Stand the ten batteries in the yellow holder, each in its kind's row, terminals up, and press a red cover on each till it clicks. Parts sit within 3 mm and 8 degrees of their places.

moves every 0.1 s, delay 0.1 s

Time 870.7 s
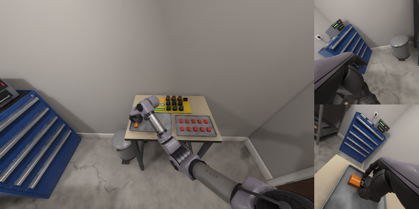C544 R464657369497600505402496520019t515523625i523570625m505544574r489540566l473537559e528634298 L401666230500600500566500425096t515512623i526395624m505394625r484394622l460398603e465658161 E459545

R500505500t500502500i500499500
Rt500506500i500496500
hold
Rt500506500i500496500
Rt500505500i500496500
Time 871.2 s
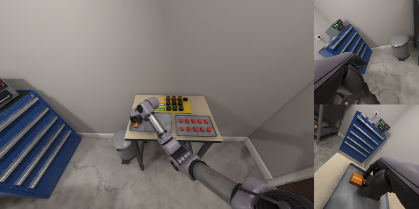C544 R464659369497600506402496520013t515528625i522567625m505544574r489540566l473537559e528634298 L401666230500600500566500425096t515512623i526395624m505394625r484394622l460398603e465658161 E459545

Rt500502500i500499500
R500499500t500501499m500500499r500500499
R500493499l500501499
R500485497m500500498
R499482495503500500500r500500499
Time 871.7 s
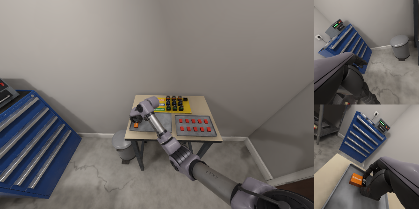C544 R464657369497600506402496520012t515528624i522567626m505544574r489540565l473538559e528634298 L401666230500600500566500425096t515512623i526395624m505394625r484394622l460398603e465658161 E459545

R499484492507500500500i500498500
R499489489516500500500
R499496488523500500500
R500500487527500499500i500498499
R500502488526501499500
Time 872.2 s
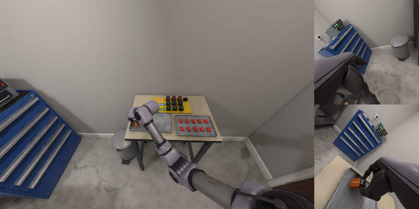C544 R464650365497595532402491518012t515528624i522566626m505544572r489540565l473538558e526640288 L401666230500600500566500425096t515512623i526395624m505394625r484394622l460398603e465658161 E459545

R500504491519501499500
R500505492511500499500
R500504492505500499500t501502500
R500503492
R500502494
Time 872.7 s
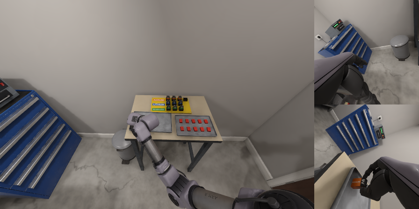C544 R464652361499583555402488516012t515528624i522566625m505544572r489540565l473538558e524648271 L401666230500600500566500425096t515512623i526395624m505394625r484394622l460398603e465658161 E459545

hold
hold
hold
R504492503t501507499i499494499
R510484507t502514496i499486496m500500498r500500498l500500498
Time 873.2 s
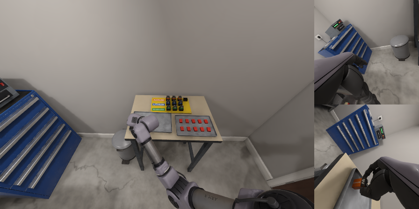C544 R464652360499584555402488516011t515529624i522566625m505544572r489540565l473538558e524648269 L401666230500600500566500425096t515512623i526395624m505394625r484394622l460398603e465658161 E459545

R522481517499500501500t502522493i498479493m500500497r500500497
R533482524497500501500t502522492i498478491m500500497l500500498
R540485528t503522492i498478491m500500497r500500497l500500498
R543487530498501501500m500500497r500500497l500500498
R544491531498501501500t506522493m500500497l500500498
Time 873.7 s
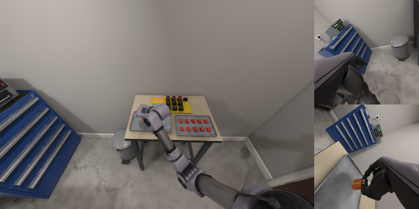C544 R480643371498585553402488517008t512531624i522565625m505544568r489540561l473538555e536647284 L401666230500600500566500425096t515512623i526395624m505394625r484394622l460398603e464658161 E459545

R545492532498501500500m500500497r500501497l500501498
R545493531498501500500
R544493531498500501500m500500497r500501498l500501498
R545494531498500501500
R545495532498501501500t506522492m500501498r500501499l500501498
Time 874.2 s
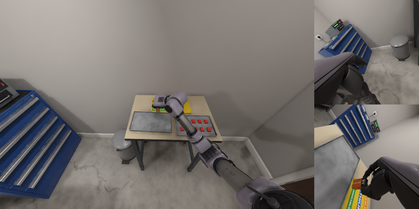C544 R504639388498587549402488518008t513531624i522564625m505544564r488541557l472539553e565639302 L401666230500600500566500425096t515512623i526395624m505394625r484394622l460398603e465658161 E459545

R545496532
R544496531498500501500
R545496531
R545496532499501500500
R544498531498501500500
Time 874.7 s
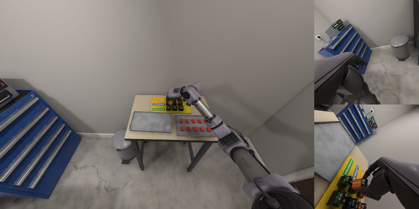C544 R529636405497589546403487519009t514531624i522565625m505545563r488542556l472540551e587624311 L401666230500600500566500425096t515512623i526395624m505394625r484394622l460398603e464658161 E459545

R544499531498501501500
R544501532498501500500
R545503532498501500500
R540507528
R534511524499501500500
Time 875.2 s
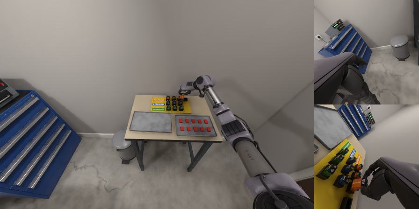C544 R553637422497590543403486521009t514531624i522565625m505545563r488542556l472540551e588611319 L401666230500600500566500425096t515512623i526395624m505394625r484394622l460398603e465658161 E459545

R521515515498501500500
R509515507
R502510502
Rt507522492r500501499
hold
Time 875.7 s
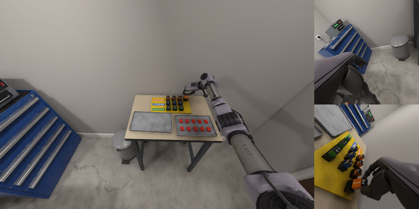C544 R561643427496591541403486522009t514531624i522565625m505545563r488542556l472540551e581603325 L401666230500600500566500425096t515512623i526395624m505394625r484394622l460398603e465658161 E459545

hold
hold
R500503501502498499500
R501505502504497498500
R501506503503498498500
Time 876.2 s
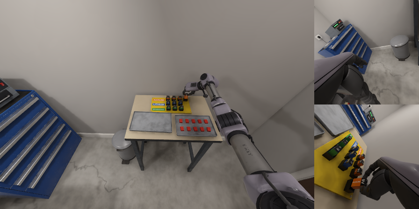C544 R561644428497590543403487520009t516530624i522565625m505545563r488543555l472540551e580603325 L401666230500600500566500425096t515512623i526395624m505394625r484394622l460398603e465658161 E459545

R501506504502499499500
R500504501505500500500
R500503497509500500500t503522492
R501504492510500500500
R500505492509500500500
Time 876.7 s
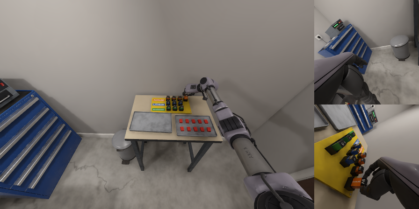C544 R562646428498585552403487518009t516530624i522565625m505545563r488543555l472540551e584607322 L401666230500600500566500425096t515512623i526395624m505394625r484394622l460398603e465658161 E459545

R499506495506500500500
R500507498
R500506499
hold
hold
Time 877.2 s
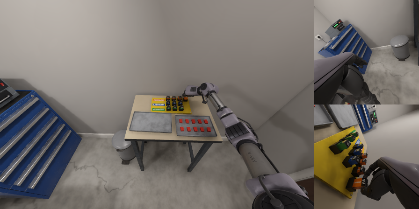C544 R561647427498581558403485517009t514531624i522565625m505545563r488543555l472540551e593612316 L401666230500600500566500425096t515512623i526395624m505394625r484394622l460398603e465658161 E459545

Rt505517495i499483494
Rt502506499i500494499
Rt500499500i500501500
hold
R501504499t500499500
Ri500500499
Rt500497500i500502500
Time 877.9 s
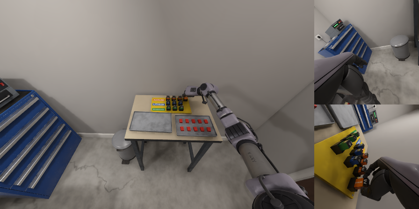C544 R561648426498581558403485517012t513529624i522567625m505545563r488543555l472540551e593612316 L401666230500600500566500425096t515512623i526395624m505394625r484394622l460398603e465658161 E459545

Rt501495500i501504500
Rt500496500
Rt501497500i500502500m500499502r500499502l500499502
R500498500t501498500i500499500m500499506r500498506l500499504
R500492500m500500507r500497507l501498505
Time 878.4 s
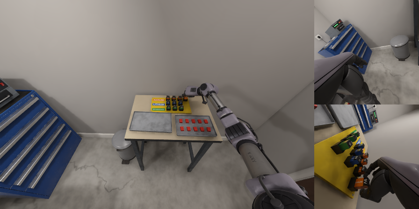C544 R561648426498581558403485517018t514524624i523571625m505545563r488543556l472540551e593612316 L401666230500600500566500425096t515512623i526395624m505394625r484394622l460398603e465658161 E459545

R500486500i500499500m500500506r500498507l500498505
R501484501498499500500m500500506r500499505l500499504
R502486502496498501500l500500503
R507490502495498502500
R512495502494498501500m500500501r500500501
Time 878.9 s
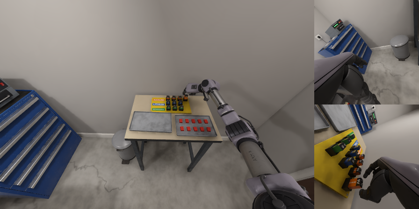C544 R562642427497583556402485516019t515523624i523570625m505544573r489540565l473538558e592609318 L401666230500600500566500425096t515512623i526395624m505394625r484394622l460398603e465658161 E459545

R514499501495498501500
R511501501496498501500
R507503500
R502506500
R500520498
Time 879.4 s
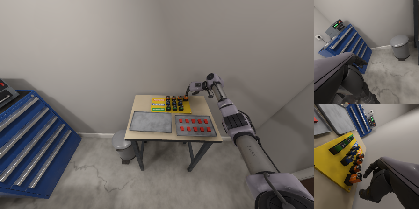C544 R567641427493587549402484514019t515523624i523570625m505544574r489540566l473538559e587603323 L401666230500600500566500425096t515512623i526395624m505394625r484394622l460398603e465658161 E459545

R499531497
R499528497i500502501
R498517496
R500516496i500503502
Ri500504502
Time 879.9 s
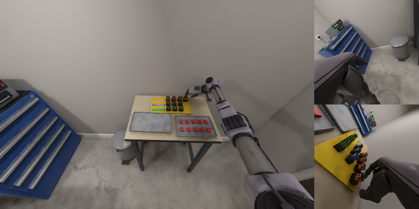C544 R567648427492586550402483514018t515523624i522568624m505544574r489540566l473538559e587605322 L401666230500600500566500425096t515512623i526395624m505394625r484394622l460398603e465658160 E459545

hold
Ri500505503
R500514496
R500507497
R500499498498500497500t500501500i500502501
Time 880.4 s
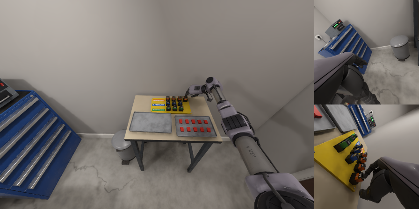C544 R567647427491586550402483514018t515523624i522569626m505544574r489540566l473538559e587604322 L401666230500600500566500425096t515512623i526395624m505394625r484394622l460398603e465658161 E459545

R496491493497498497500t501503500i500497500
R491484487495494496500t501502500i500498499
R486482475491491495500t500501500i500498499
R481483466489489495500
R478488459488488495500
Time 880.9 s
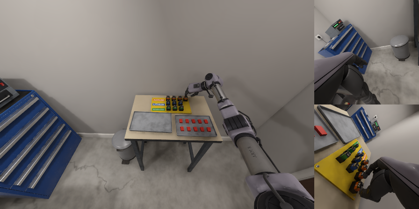C544 R563641419493592539401490505016t515525624i522568625m505544574r489540566l473538559e589604322 L401666230500600500566500425096t515512623i526395624m505394625r484394622l460398603e464658161 E459545

R476491456488487496500
R476491455488487496500
R476492456488488496500
R475493457487488496500
R475493457487487496500
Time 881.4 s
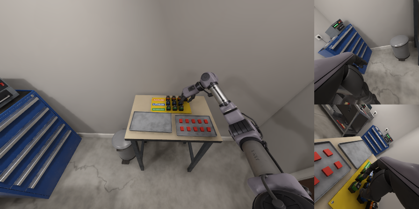C544 R550636394495598518401498484016t515525624i522568625m505544574r489540566l473538559e595608318 L401666230500600500566500425096t515512623i526395624m505394625r484394622l460398603e465658161 E459545

R478494463488488496500
R483496472489489496500
R490497484493493498500
hold
hold
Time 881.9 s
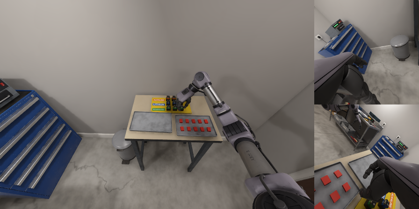C544 R542634379500600501406500467016t515525624i522568625m505544574r489540566l473538559e590611318 L401666230500600500566500425096t515512623i526395624m505394625r484394622l460398603e465658161 E459545

R500500500499500500500
hold
hold
hold
R501495500e501495500 L500495500e500495500
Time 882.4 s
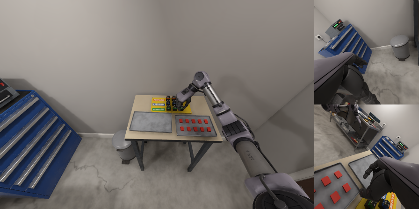C544 R541634379500600500406500467016t515525624i522568625m505544574r489540566l473538559e589611319 L401666230500600500566500425096t515512623i526395624m505394625r484394622l460398603e465658161 E459545

R500487500e501487500 L500487500e500487500
R500480500e500480500 L500480500e499481500
R500476500e500478501 L500475500e498479501
R500476500e500478501 L500476500e498479501
R500479500e499479500 L500479500e499480501
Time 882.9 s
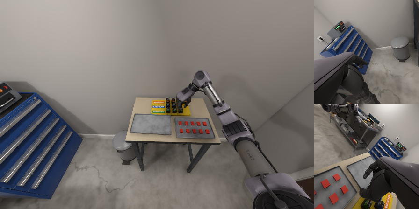C544 R542632379500600500406500467016t515525624i522568625m505544574r489540566l473538559e589611319 L401664230500600500566500425096t515512623i526395624m505394625r484394622l460398603e464659161 E459545

R500481500e500480500 L500481500e500479500
R500486500e500482499 L500486500e503480498
Le503488498
hold
hold
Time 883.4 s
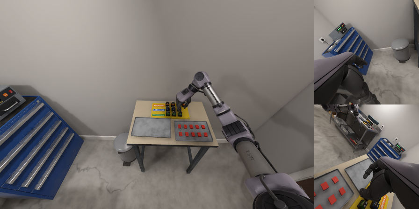C544 R542634379500600500406500467016t515525624i522568625m505544574r489540566l473538559e589611319 L401666230500600500566500425096t515512623i526395624m505394625r484394622l460398603e465658161 E459545

hold
hold
B501500499
B505503491
B512507478
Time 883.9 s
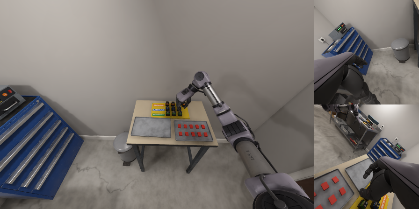C544 R542634379500600500406500467016t515525624i522568625m505544574r489540566l473538559e589611319 L401666230500600500566500425096t515512623i526395624m505394625r484394622l460398603e465658161 E459545

B520511464
B527515452
B533518442
B538519435
B541520430
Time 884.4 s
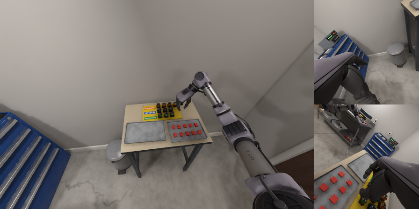C544 R542634379500600500406500467016t515525624i522568625m505544574r489540566l473538559e589611320 L401666230500600500566500425096t515512623i526395624m505394625r484394622l460398603e468658159 E459545

B541521428
B541521428
B538520433
B534517441
B529515450
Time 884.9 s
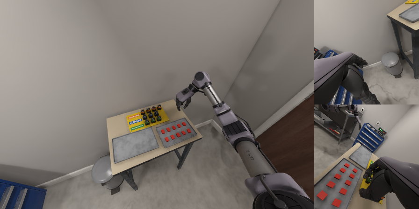C544 R541634379499600500406499467016t515525624i522568625m505544574r489540566l473538559e589611319 L401666230500600500566500425096t515512623i526395624m505394625r484394622l460398603e468658159 E459545

B521511462
B514508475
B506503489
hold
hold
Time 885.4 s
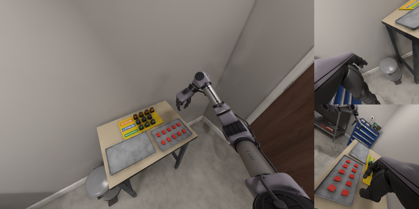C544 R541634379500600500406500467016t515525624i522568625m505544574r489540566l473538559e589611319 L401666230500600500566500425096t515512623i526395624m505394625r484394622l460398603e465658161 E459545

hold
hold
hold
hold
hold
R500502500
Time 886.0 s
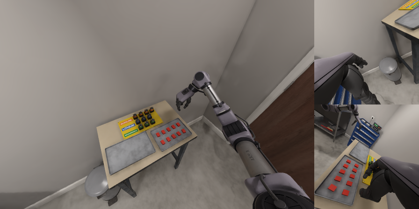C544 R542634379500600500406500467016t515525624i522568625m505544574r489540566l473538559e589611319 L401666230500600500566500425096t515512623i526395624m505394625r484394622l460398603e465658161 E459545

R499510499
R499521498
R499531498
R499539498
R499543498
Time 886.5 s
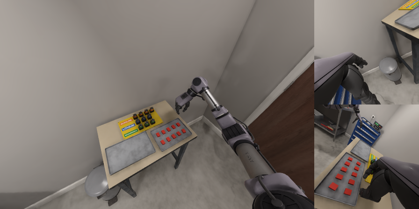C544 R541644378500600499406500467016t515525624i522568625m505544574r489540566l473538559e590614317 L401666230500600500566500425096t515512623i526395624m505394625r484394622l460398603e465658161 E459545

R499545498
R499542498
R499536499500499500500
R499528499
R500519500
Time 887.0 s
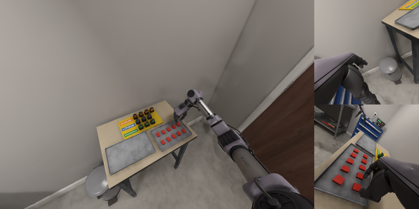C544 R541666377500600499406499466016t515525624i522568625m505544574r489540566l473538559e586622313 L401666230500600500566500425096t515512623i526395624m505394625r484394622l460398603e465658161 E459545

R500510500
R500503500
R500500500
hold
R500500500
R500504500
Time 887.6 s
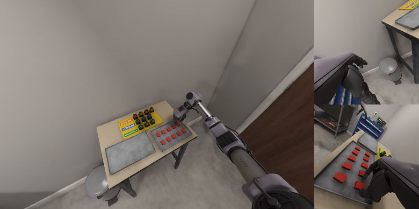C544 R541670377500600499406500466016t515525624i522568625m505544574r489540566l473538559e585624312 L401666230500600500566500425096t515512623i526395624m505394625r484394622l460398603e465658161 E459545

R500509500501499501500
R500512499
R500513499500500500500
R500509500
R499504501t500501500i500499500
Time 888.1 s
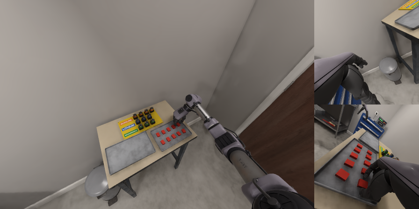C544 R541675377499600500406499465016t515525624i522568625m505544574r489540566l473538559e584625311 L401666230500600500566500425096t515512623i526395624m505394625r484394622l460398603e465658161 E459545

Rt500504500i500496500
hold
Rt500504500i500496500
Rt500504500i500496500
Ri500496500
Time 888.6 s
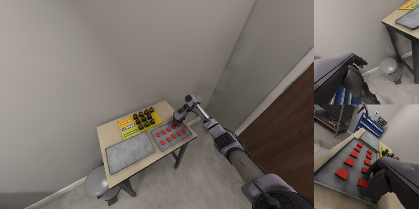C544 R540676377499600500406499465009t515529624i522564625m505544574r489540566l473538559e583626311 L401666230500600500566500425096t515512623i526395624m505394625r484394622l460398603e465658161 E459545

Rt500499500i500499500
Rt501503499i500496499r500500499
Rt501508497i499492497m500500497r500500497l500500498
Rt501512497i499490497
R500500500500501500500m500500497r500500497l500500497
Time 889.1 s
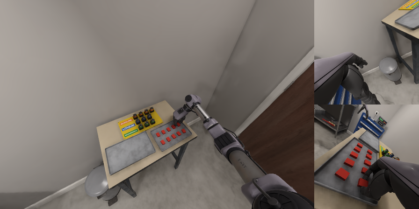C544 R540676377499600500406499465007t515531624i522562625m505544572r489540564l473538558e583626311 L401666230500600500566500425096t515512623i526395624m505394625r484394622l460398603e465658161 E459545

R497494502500504500500i499490497m500500497r500500497
R494488505500509500500m500500497l500500498
R486485510500517501500m500500497r500500497l500500498
R479486514500523501500t503510497m500500497r500501497l500500498
R473487518500527500500
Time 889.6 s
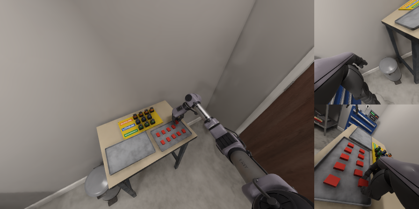C544 R535670381499600500401499489006t514531624i522562625m505544567r489540559l473538554e584626311 L401666230500600500566500425096t515512623i526395624m505394625r484394622l460398603e465658161 E459545

R468488521500529500500m500500497r500501498l500501498
R465488523500529501500
R465489523501529500500m500501497r500501498l500501498
R463490524501530500500
R462491524501529500500
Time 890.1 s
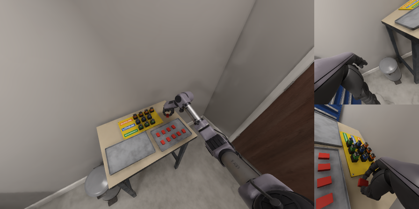C544 R519665392499600500407499537006t514532624i522562625m505544564r488542557l473539552e573629311 L401666230500600500566500425096t515512623i526395624m505394625r484394622l460398603e465658161 E459545

R463491525501529500500r500501499l500501499
R464491524501529500500
R465493523501530500500
R467495522500529499500
R470497519500528499500
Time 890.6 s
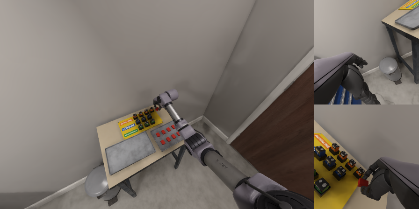C544 R500660405498600500440498580007t514532624i522562625m505545563r488543555l472540551e547628311 L401666230500600500566500425096t515512623i526395624m505394625r484394622l460398603e465658161 E459545

R475499516501526499500
R483503510501520499500
R490504505501512499500
R496504502501506499500
R499502501
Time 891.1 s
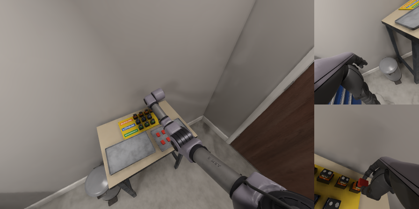C544 R490661411499600501473498596007t514532624i522562625m505545563r488543555l472540551e528618312 L401666230500600500566500425096t515512623i526395624m505394625r484394622l460398603e465658161 E459545

hold
hold
R499503499
R498507499
R498508499
R499506500
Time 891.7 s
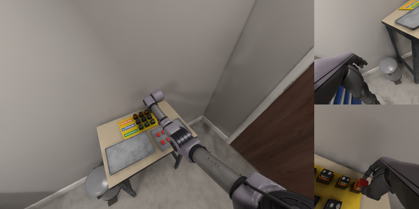C544 R489662411499600502473498596007t514532624i522562625m505545563r488543555l472540551e528618312 L401666230500600500566500425096t515512623i526395624m505394625r484394622l460398603e465658161 E459545

R500505500
R501505500
hold
hold
hold
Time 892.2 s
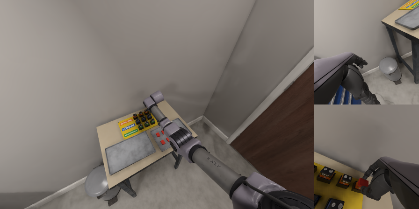C544 R489665411499600502473498596007t514532624i522562625m505545563r488543555l472540551e527618312 L401666230500600500566500425096t515512623i526395624m505394625r484394622l460398603e465658161 E459545

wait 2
Rt502505499i500494498
R500501499t500499500i500499500
Ri500501500
hold
Rt500499500i500501500
Ri500501500
Rt500496500i500504500
